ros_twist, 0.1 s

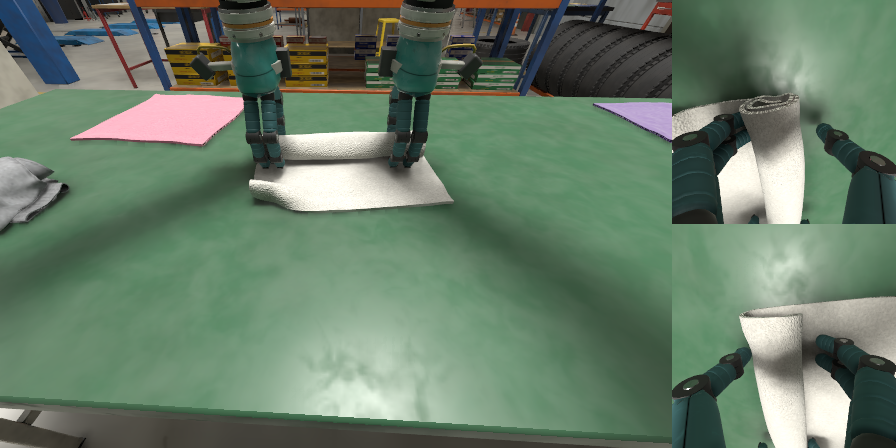R 592 -100 847, 11 3 -99, -99 -2 -11, 71, tips 0 -45 146, 12 43 147, -12 43 146. L 591 98 846, 11 -3 -99, 99 -1 11, 71, tips 0 45 145, 12 -43 146, -12 -43 147. Base. Head 0 43. Camera 191 0 1039, 73 0 -68, 0 -100 0

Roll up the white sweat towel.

right_twist: {linear: {x: -0.014, y: 0.003, z: 0.000}, angular: {x: 0.00, y: 0.07, z: 0.00}}
right_gripper: {position: 0.070}
right_thumb: {thumb_x: 0.000, thumb_y: 0.000, thumb_z: 0.000}
right_index: {index_x: 0.000, index_y: 0.000, index_z: 0.000}
right_middle: {middle_x: 0.000, middle_y: 0.000, middle_z: 0.000}
left_twist: {linear: {x: -0.014, y: 0.001, z: 0.004}, angular: {x: 0.00, y: 0.08, z: 0.00}}
left_gripper: {position: 0.070}
left_thumb: {thumb_x: 0.000, thumb_y: 0.000, thumb_z: 0.000}
left_index: {index_x: 0.000, index_y: 0.000, index_z: 0.000}
left_middle: {middle_x: 0.000, middle_y: 0.000, middle_z: 0.000}
cmd_vel: {linear: {x: 0.000, y: 0.000}, angular: {z: 0.00}}
head: {pan: 0.00, tilt: 0.00}
